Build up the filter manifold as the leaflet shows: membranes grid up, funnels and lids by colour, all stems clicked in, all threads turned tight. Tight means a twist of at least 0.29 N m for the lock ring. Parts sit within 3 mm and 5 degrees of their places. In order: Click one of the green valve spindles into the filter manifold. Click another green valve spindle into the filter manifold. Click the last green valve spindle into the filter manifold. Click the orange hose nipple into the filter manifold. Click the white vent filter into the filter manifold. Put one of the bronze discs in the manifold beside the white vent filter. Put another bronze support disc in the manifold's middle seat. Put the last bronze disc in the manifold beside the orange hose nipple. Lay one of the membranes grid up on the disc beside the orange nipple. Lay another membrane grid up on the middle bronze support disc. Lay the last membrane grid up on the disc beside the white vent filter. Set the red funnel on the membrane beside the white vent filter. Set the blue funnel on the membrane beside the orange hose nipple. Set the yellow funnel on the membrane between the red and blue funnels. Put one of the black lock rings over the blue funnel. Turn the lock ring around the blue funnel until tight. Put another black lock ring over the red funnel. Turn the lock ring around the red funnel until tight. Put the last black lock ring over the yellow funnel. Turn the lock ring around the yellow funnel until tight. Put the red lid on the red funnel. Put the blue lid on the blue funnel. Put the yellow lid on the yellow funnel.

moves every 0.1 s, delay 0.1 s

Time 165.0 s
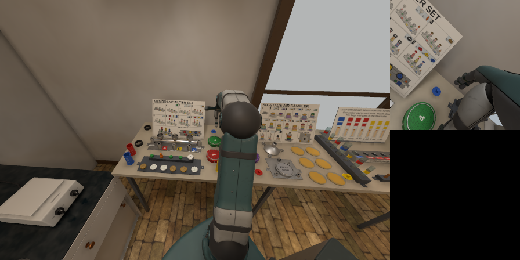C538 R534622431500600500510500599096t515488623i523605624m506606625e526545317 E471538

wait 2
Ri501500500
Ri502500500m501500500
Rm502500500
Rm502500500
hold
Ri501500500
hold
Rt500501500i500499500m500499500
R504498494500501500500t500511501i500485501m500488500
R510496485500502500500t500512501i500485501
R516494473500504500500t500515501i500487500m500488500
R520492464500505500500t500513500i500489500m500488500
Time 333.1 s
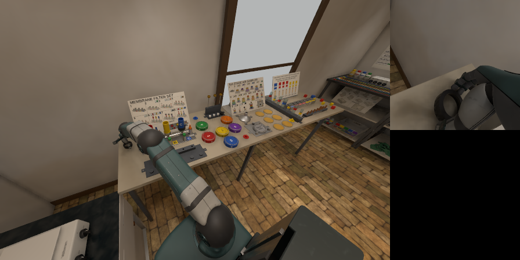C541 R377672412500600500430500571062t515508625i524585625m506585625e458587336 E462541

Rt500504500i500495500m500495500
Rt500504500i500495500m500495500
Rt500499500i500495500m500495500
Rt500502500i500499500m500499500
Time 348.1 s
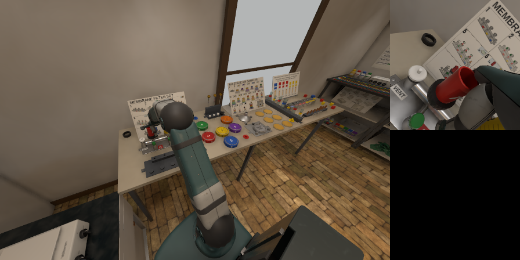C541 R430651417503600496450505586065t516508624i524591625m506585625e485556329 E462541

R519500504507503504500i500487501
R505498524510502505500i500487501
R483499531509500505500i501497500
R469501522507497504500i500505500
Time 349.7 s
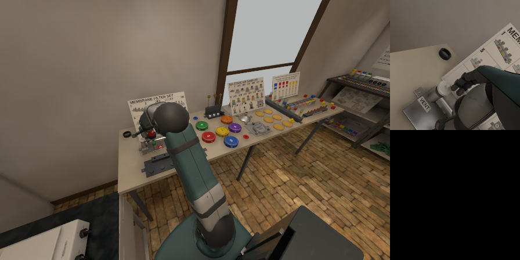C541 R419652405500600500442500581061t517509625i524585626m507586625e482553323 E462541

R519499531496506497500
R537500532498508499500
R545501516501508501500
R541502500504506502500t500496500i498498500m497495500
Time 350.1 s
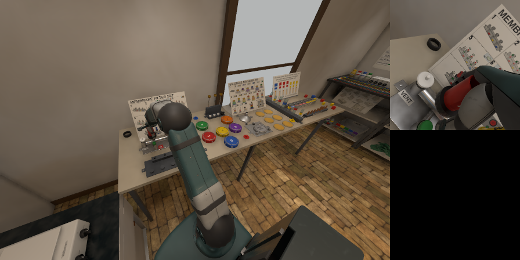C541 R427651416502600496449505586068t516508625i526593625m507590625e484556328 E462541

R528503506507505504500m499501500
R508499524510503505500i499494501m500503500
R488500520506498502500i500498500
R477502499501493498500
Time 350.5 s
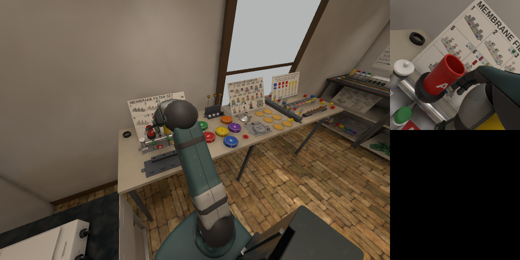C541 R434651422497600505453494588069t516504625i523589625m506589625e488554328 E462541

R472501485498491496500i501501500
R473503484498490495500
R481503490501488493500i500501500
R491501495504486492500
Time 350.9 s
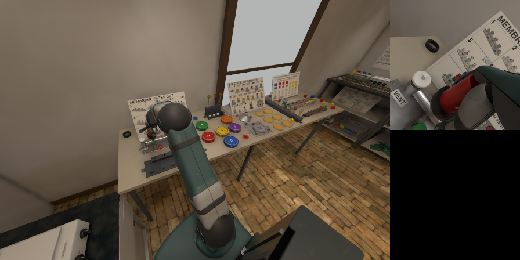C541 R424652417504600504441499581070t516504625i524589625m506589625e483556329 E462541

R497499497507486492500
R499500498508485492500
R499500498508485492500
R499500498509486493500t500504500i500495500m500495500
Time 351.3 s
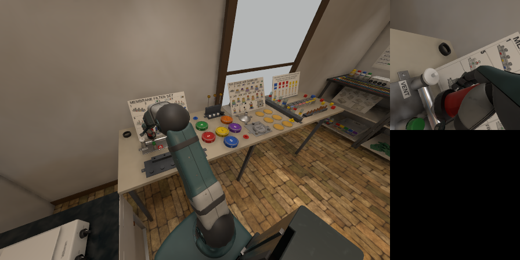C541 R423652416514598516425500566070t516504625i524589625m506589625e482556328 E462541

R499501498510486493500
R500501497510486493500t500504500i500495500m500495500
R500501498507491496500t499504500i500495500m500495500
Rt499504500i500495500m500495500
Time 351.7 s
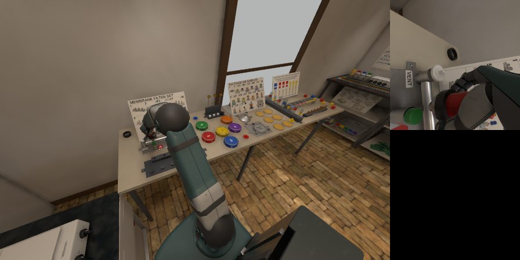C541 R423652416518593532413500549061t516508625i524584625m506584625e482555326 E462541

R500501500t500504500i500495500m500495500
Rt500504500i500495500m501500500
Rt500500499i500499500m500499500
Rt500508499i500497500m500496499
Rt501517498i499492499m500491498
R500500501496505502500t502524496i499488498m500488497
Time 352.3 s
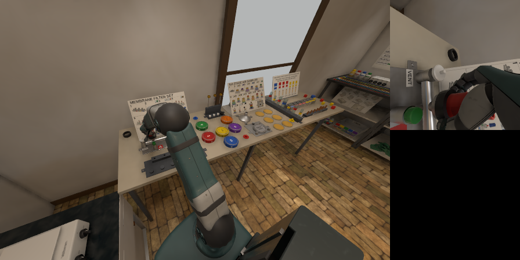C541 R423652416518592534413500549054t515511624i524580625m506581625e482555326 E462541

R501499502491511505500t502523497
R501499502490514507500t502524496i499487498m499486497
R501499503490515508500t504524496
R502499503491516508500t506524496
